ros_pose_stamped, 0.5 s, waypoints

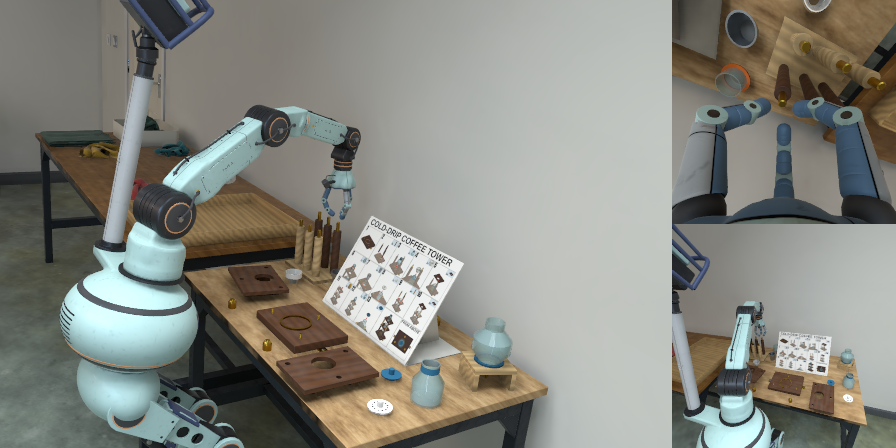R 600 184 221, 1 -1 -100, 11 99 0, 27, tips 0 -25 144, 17 10 143, -17 10 143. Base. Camera -547 -1575 839, 52 80 -30, 85 -52 9
pose: {position: {x: 0.6003, y: 0.1838, z: 0.2209}, orientation: {x: 0.055, y: 0.999, z: -0.002, w: 0.003}}
gripper: {position: 0.0271}
thumb: {thumb_x: 0.0000, thumb_y: -0.0251, thumb_z: 0.1445}
index: {index_x: 0.0171, index_y: 0.0099, index_z: 0.1431}
middle: {middle_x: -0.0172, middle_y: 0.0099, middle_z: 0.1432}
base: {forward: 0.0000, left: 0.0000, turn_left: 0.000}

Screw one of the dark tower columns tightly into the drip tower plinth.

pose: {position: {x: 0.5999, y: 0.1806, z: 0.2029}, orientation: {x: 0.054, y: 0.999, z: -0.001, w: 0.004}}
gripper: {position: 0.0465}
thumb: {thumb_x: 0.0000, thumb_y: -0.0315, thumb_z: 0.1467}
index: {index_x: 0.0269, index_y: 0.0161, index_z: 0.1463}
middle: {middle_x: -0.0269, middle_y: 0.0161, middle_z: 0.1463}
base: {forward: -0.0001, left: -0.0001, turn_left: 0.000}
